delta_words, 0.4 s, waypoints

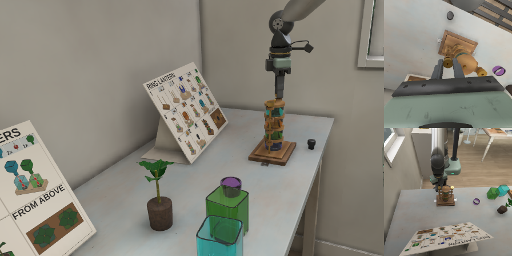R 275 290 1084, 0 100 0, -5 0 -100, 23. Base. Camera 489, -2 34 94, 100 6 0

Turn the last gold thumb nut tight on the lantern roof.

R right 0 tipaway 0 open 10 B500500500
